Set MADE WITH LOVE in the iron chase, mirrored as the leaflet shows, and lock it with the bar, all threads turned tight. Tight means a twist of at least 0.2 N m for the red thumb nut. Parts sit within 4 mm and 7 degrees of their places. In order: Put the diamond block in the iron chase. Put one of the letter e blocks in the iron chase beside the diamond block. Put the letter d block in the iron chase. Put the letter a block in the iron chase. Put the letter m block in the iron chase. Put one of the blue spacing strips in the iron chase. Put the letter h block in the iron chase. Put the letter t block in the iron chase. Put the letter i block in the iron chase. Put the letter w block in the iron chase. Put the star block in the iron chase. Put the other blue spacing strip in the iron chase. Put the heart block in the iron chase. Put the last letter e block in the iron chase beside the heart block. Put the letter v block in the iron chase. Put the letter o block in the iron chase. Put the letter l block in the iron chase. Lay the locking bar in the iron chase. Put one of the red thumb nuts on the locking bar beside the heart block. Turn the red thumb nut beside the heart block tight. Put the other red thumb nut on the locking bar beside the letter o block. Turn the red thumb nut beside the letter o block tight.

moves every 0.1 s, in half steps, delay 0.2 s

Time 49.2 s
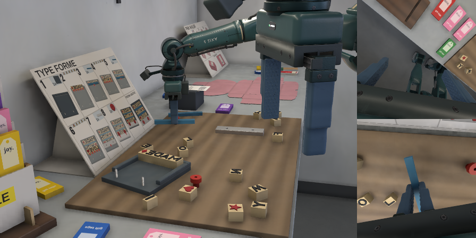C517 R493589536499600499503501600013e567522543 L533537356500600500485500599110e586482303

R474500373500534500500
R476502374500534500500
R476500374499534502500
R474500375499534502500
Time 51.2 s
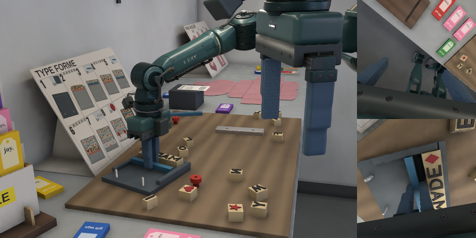C517 R481598475498600499556502583013e543523515 L533537356500600500485500599110e586482303

R499502502500500500500
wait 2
R500502500500500500510
R500502500500500500506
hold
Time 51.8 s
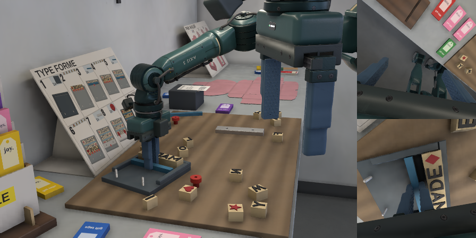C517 R481598475499600499556502583013e542524515 L533537356500600500485500599110e586482303

hold
R500492500
R498478499
R498466499
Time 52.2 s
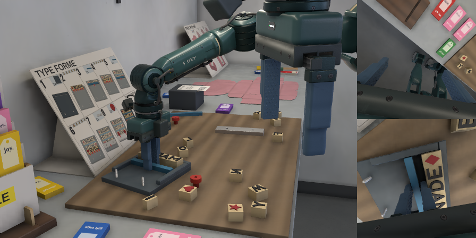C517 R481598475499600499556502583019e542524515 L533537356500600500485500599110e586482303

R500460500
R509462510500504500500
R525466528500512500500
R546474551500522500521
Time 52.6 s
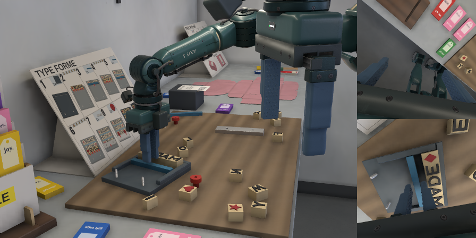C517 R480592475498600499556502583019e543521516 L533537356500600500485500599110e586482303

R569488574500530500500
R582496585500536500500
R583498588500536500500e587490583
R585500589500536500500
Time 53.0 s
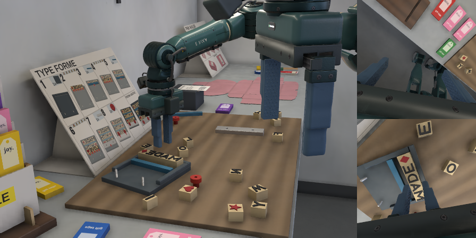C517 R490587485498600499567502574029e552517528 L533537356500600500485500599110e586482303

R585500589500538500500
R585500589501538498500
R585500589501538498500
R585500589501536498500
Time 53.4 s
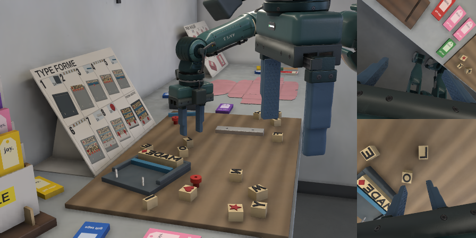C517 R508587504497600499585503553040e571517545 L533537356500600500485500599110e586482303

R585500589499536497500
R585498589500538500500
R585498589501538498500
R585498589501536498500
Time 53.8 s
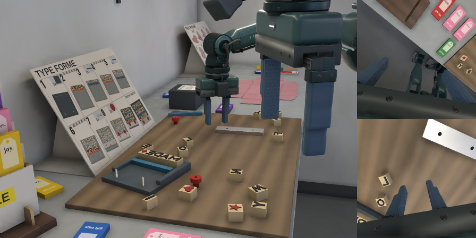C517 R526587523498600499596503528040e595522555 L533537356500600500485500599110e586482303

R584500591501538498500e603538492
R586500590501538498500
R584500586501536498500
R583500588501536498500
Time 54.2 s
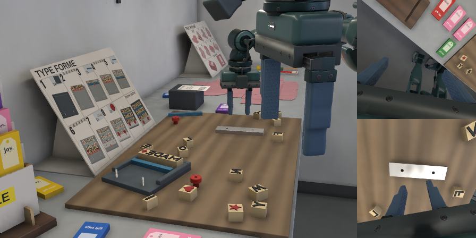C517 R544587543498600499600502500040e620529556 L533537356500600500485500599110e586482303

R585498589501538498500e569526474
R585498587501538498500e561526473
R584500586500536500500
R572506577500532500500
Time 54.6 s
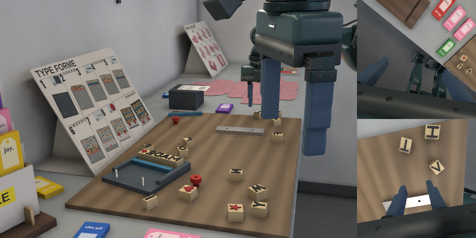C517 R562587562498600499596502472040e637536551 L533537356500600500485500599110e586482303

R556518558499524497500
R535520536501514498500
R514512514
hold
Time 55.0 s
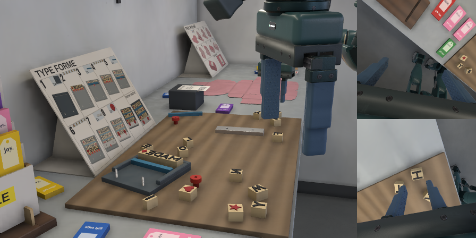C517 R577589578498600498587501451040e646538547 L533537356500600500485500599110e586482303

hold
hold
R495522496e498508499
R493544491500498500500e498510499
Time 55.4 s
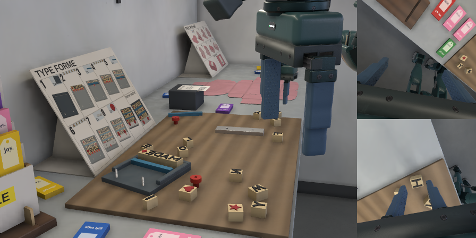C517 R579590580498600499586501449040e647538546 L533537356500600500485500599110e586482303

R494544493e497504501
R499532497e497502501
R500520500e501506498
R500510500500500500478e501506498
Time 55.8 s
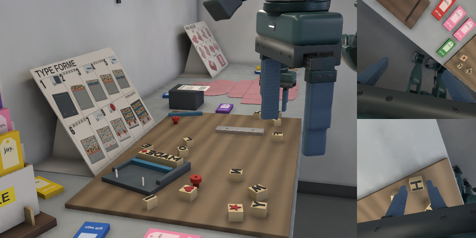C517 R578597579499600499586501449040e647539546 L533537356500600500485500599110e586482303

hold
hold
hold
R500496500
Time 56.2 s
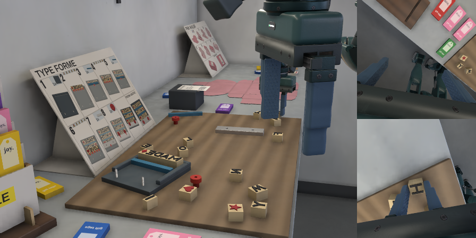C517 R578600579499600499586501449028e646540546 L533537356500600500485500599110e586482303

R500474500
R497452497
R482444482500492500500
R462448461500484500500
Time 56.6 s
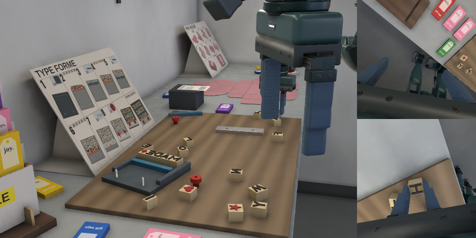C517 R578598579499600499586501449027e647540546 L533537356500600500485500599110e586482303

R438460436500474500500e469490518
R421476418500466500500e452490523
R414492410498464499500e439486527
R412498410497464501500
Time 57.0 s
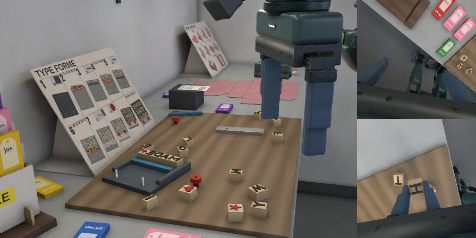C517 R571587571498600500591501459027e643537548 L533537356500600500485500599110e586482303

R412502408499462502500
R412502408499462502500
R414502409499464502500
R412500408499464502500
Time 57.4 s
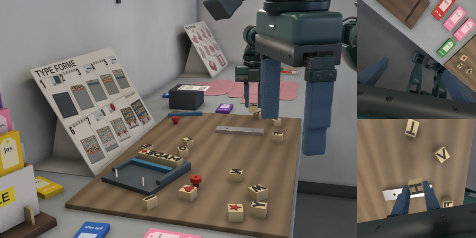C517 R552585551499600499599501486027e628532554 L533537356500600500485500599110e586482303

R412500408497464501500
R412500408497462501500
R414502409499462502500e384462478
R414502409499464502500e385466470
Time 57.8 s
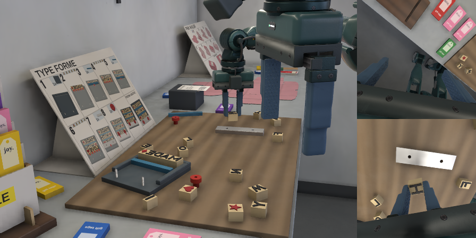C517 R534585531499600499599501513027e605524556 L533537356500600500485500599110e586482303

R414498410499464502500e384470457
R414502409500462500500e386478447
R412500410499462502500
R414500409499464502500
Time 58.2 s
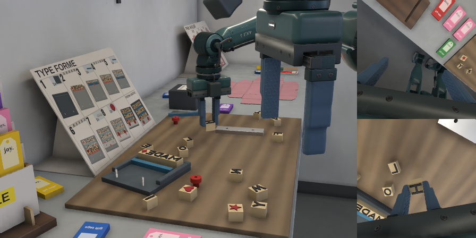C517 R516586511499600498592501539027e580517549 L533537356500600500485500599110e586482303

R416500409499464502500
R414500410499464502500
R414502410500464500500
R416502414502466501500
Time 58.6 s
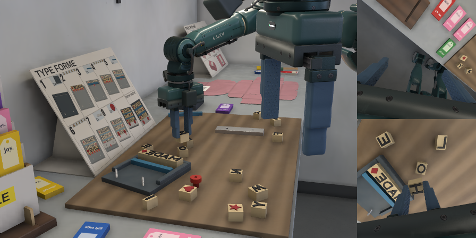C517 R497585491499600499577502563027e558515534 L533537356500600500485500599110e586482303

R433510431501472503500
R454518453499480502500
R478516480499490502500
R492506494
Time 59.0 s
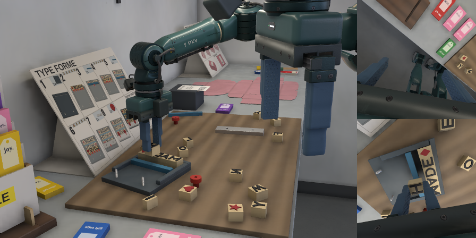C517 R481586473499600499560501580027e543518514 L533537356500600500485500599110e586482303

hold
hold
hold
hold
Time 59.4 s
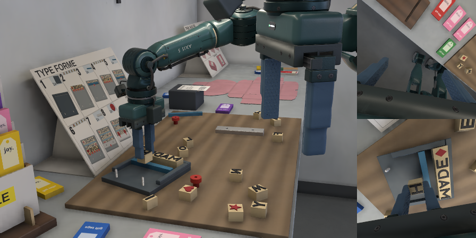C517 R478588470498600499556502583027e540520510 L533537356500600500485500599110e586482303

R501498503
hold
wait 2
R500510500501500498500
R499522497
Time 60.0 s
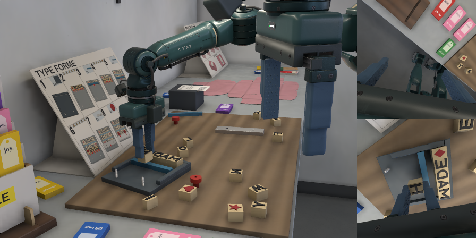C517 R478588470498600499556502583027e541520511 L533537356500600500485500599110e586482303

R499530497
R500530500
R504522506
R508510512
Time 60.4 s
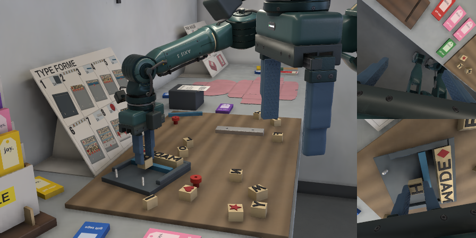C517 R477593470499600499556501583027e540522510 L533537356500600500485500599110e586482303

R511504515
R511502515
R508500512
R505498509
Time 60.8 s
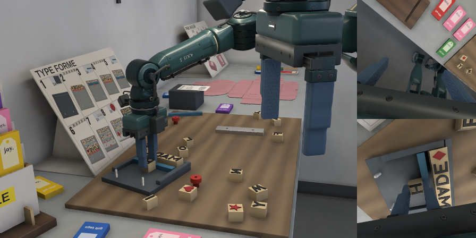C517 R479595472499600499556501583027e541523512 L533537356500600500485500599110e586482303

hold
R498500504
R485500511
R468502519
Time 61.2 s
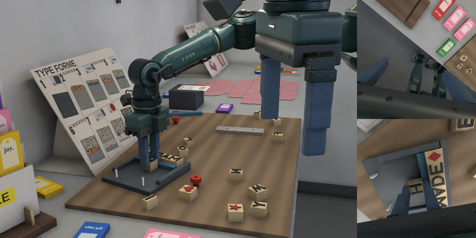C517 R480595474499600499556501583027e542523514 L533537356500600500485500599110e586482303

R458502528
R456502529
R469500522500500500500
R485500511
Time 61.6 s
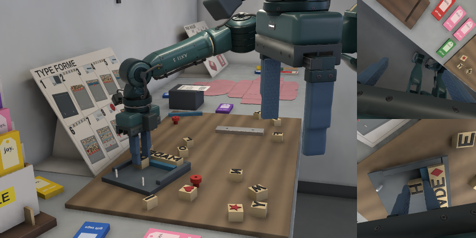C517 R473595478499600499556501583027e540524511 L533537356500600500485500599110e586482303

R495502507
hold
R499502502
hold
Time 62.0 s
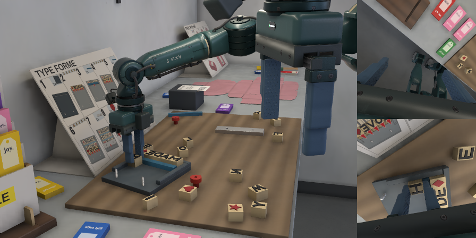C517 R470595481499600499556501583027e539526507 L533537356500600500485500599110e586482303

hold
R499502502500500500510
R499502502500500500505
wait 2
R501496498
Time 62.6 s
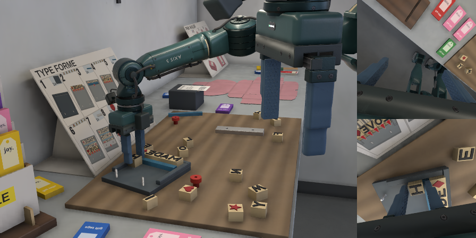C517 R470595481499600499556501583032e539526507 L533537356500600500485500599110e586482303

R501476498
R503454503
R518456520
R538472539500502500508
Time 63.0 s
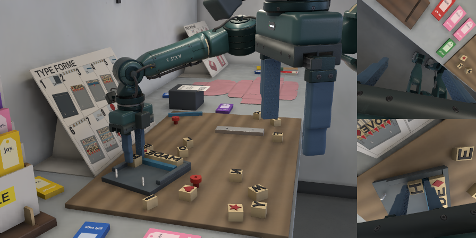C517 R470594481499600499556501583032e539525508 L533537356500600500485500599110e586482303

R560486566e551476586
R578494584500504500500e569478600
R587498594e582486601
R589500595501504498500e586492590
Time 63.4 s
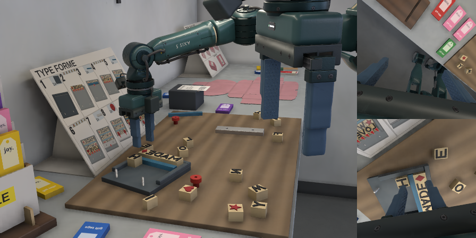C517 R477587489499600499557501582040e545520520 L533537356500600500485500599110e586482303

R589498595501504498500
R589498595
R589498595500504500500
R587500594
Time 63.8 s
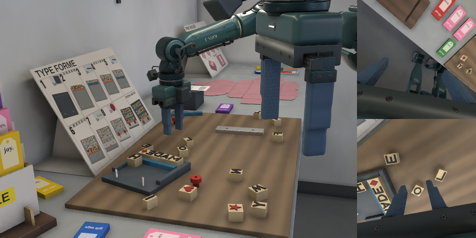C517 R496587509499600499559501580040e564518540 L533537356500600500485500599110e586482303

R589500595501504498500
R589500593501504498500
R589498595501504498500
R587498594501504498500
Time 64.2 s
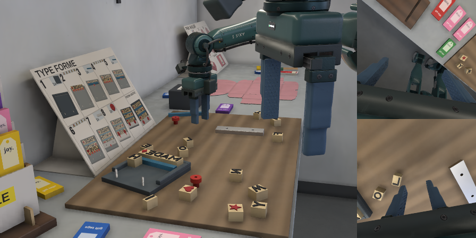C517 R515587529499600499561501579040e586520552 L533537356500600500485500599110e586482303

R588500592501504498500
R589500593501504498500
R589500593501504498500e589528493
R588498592e580532490
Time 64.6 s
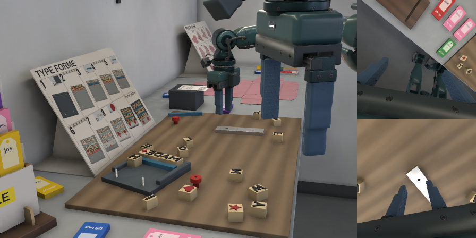C517 R533587550499600499564501577040e609525556 L533537356500600500485500599110e586482303

R587498594500504500500
R586502590
R568512571501504498500
R547522549
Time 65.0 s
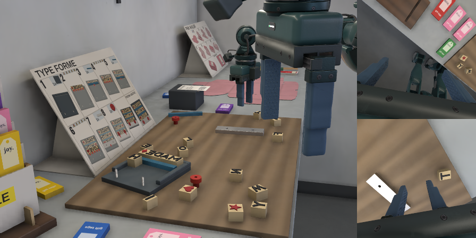C517 R552587570499600499565501576040e627531555 L533537356500600500485500599110e586482303

R522518524
hold
hold
hold
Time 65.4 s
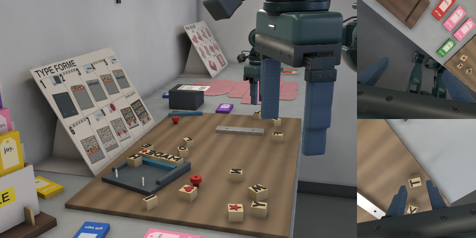C517 R563590581499600499567501574040e633533553 L533537356500600500485500599110e586482303

hold
hold
R498500499
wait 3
R498522495e498508499
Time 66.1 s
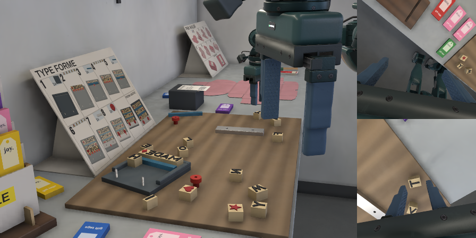C517 R563590581499600500567501574040e633533553 L533537356500600500485500599110e586482303

R496542490
R497544492
R499534497
R500520500
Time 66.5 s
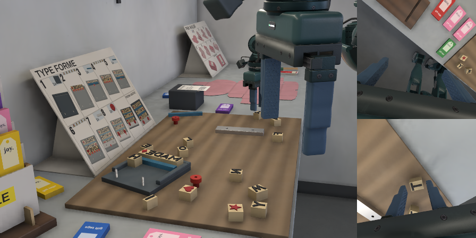C517 R562596580500600500567501574040e633533553 L533537356500600500485500599110e586482303

R500508500499500502478
hold
hold
R500500500
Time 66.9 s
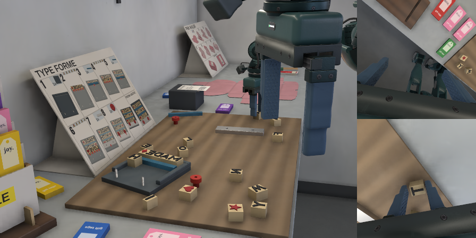C517 R562600580499600499567501574031e632533553 L533537356500600500485500599110e586482303

R500496500
R500476500
R497452497500496500500
R482442480500482500500
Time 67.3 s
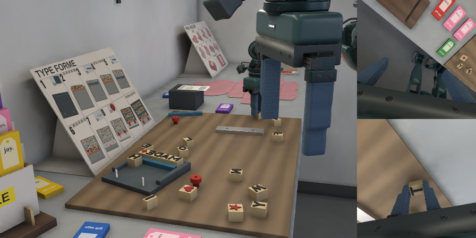C517 R562599580499600499567501574027e632533553 L533537356500600500485500599110e586482303

R465446460499462497500e478500506
R441462433499438497500
R423478414498422499500
R418492404498414499500
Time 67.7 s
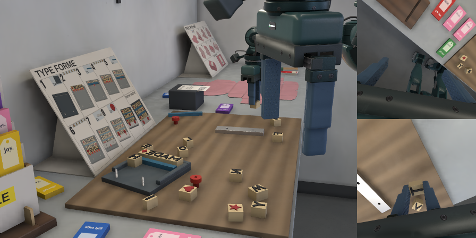C517 R557587574499600499551501586027e631533553 L533537356500600500485500599110e586482303

R417498403497412501500
R417502403497412501500
R417502403497412501500
R418502404497412501500
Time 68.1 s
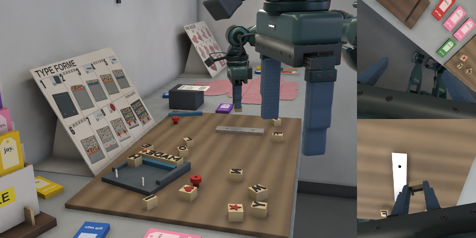C517 R540585553500600499489501599027e618528556 L533537356500600500485500599110e586482303

R417500403497412501500
R417500403497412501500
R418500406499412502500e394476469
R418500404499412502500e397476462
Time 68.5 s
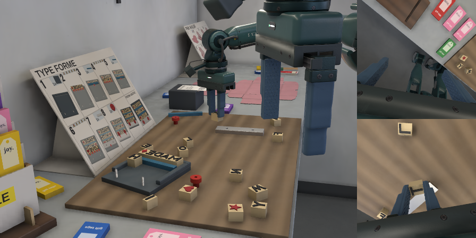C517 R522585532501600498430502572027e597522555 L533537356500600500485500599110e586482303

R417500403499412502500e395480450
R418502404497412501500
R418500406499412502500
R418500404499412502500
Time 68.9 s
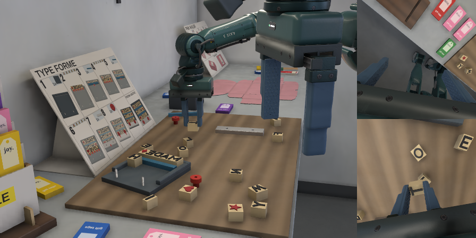C517 R505586511501600499401501514027e574518546 L533537356500600500485500599110e586482303

R418502404499412502500
R418502406499412502500
R421502409499416502500
R437512427499432502500
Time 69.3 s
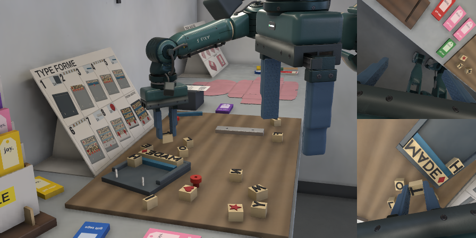C517 R487586491500600499413500451027e554518530 L533537356500600500485500599110e586482303

R456520449499452502500
R478514476499476502500
R494504493500492500500
R499500502
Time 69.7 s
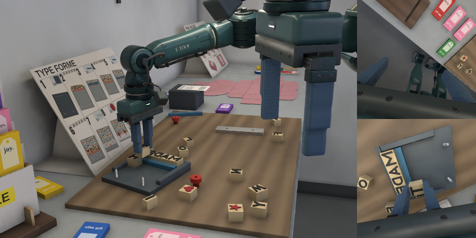C517 R475588476500600499443499418027e542522513 L533537356500600500485500599110e586482303

hold
hold
R501508503501502503500
R501518503
R499528502
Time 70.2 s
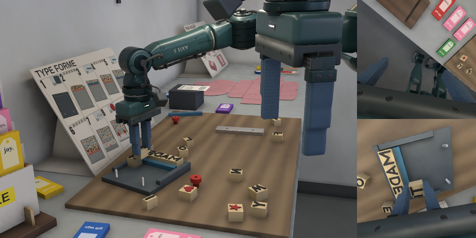C517 R475588476500600499444499417027e541522512 L533537356500600500485500599110e586482303

R499530502
R498524504
R498514506
R498508504
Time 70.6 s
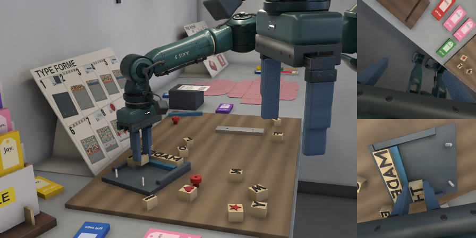C517 R475593476499600500444499417027e541525512 L533537356500600500485500599110e586482303

hold
hold
R499502502500500500510
R499502502500500500505
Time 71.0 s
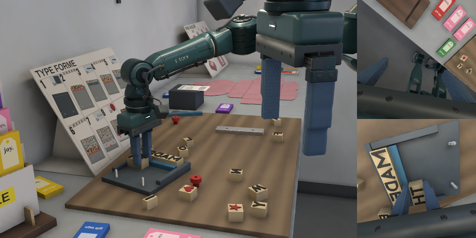C517 R475595477499600499444499417027e541526512 L533537356500600500485500599110e586482303

hold
hold
R500496500
R500476500
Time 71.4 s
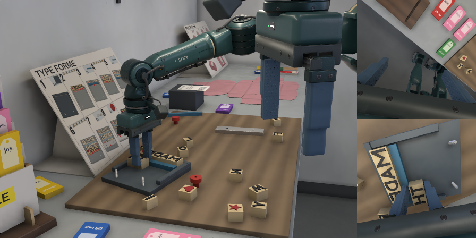C517 R475596477499600499444499417032e541526512 L533537356500600500485500599110e586482303

R502456496
R505456478502504501500e500470496
R507470455502506501508e495478485
R513486425500508500500e490484472
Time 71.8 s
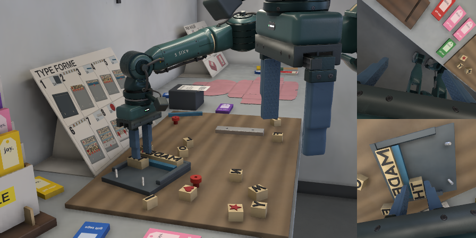C517 R475590476499600499444499417032e541524512 L533537356500600500485500599110e586482303

R518496404498510499500
R519500395500512500500
R520500394500512500500
R519500395500512500500
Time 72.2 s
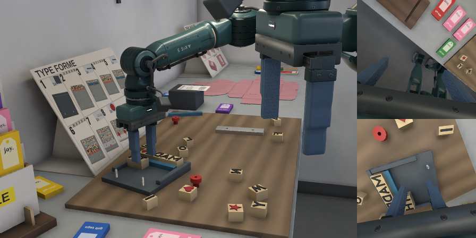C517 R478587460499600499438499421040e539520506 L533537356500600500485500599110e586482303

R519502400500512500500
R516512420500510500500
R510522444497506501500
R505520472497504501500
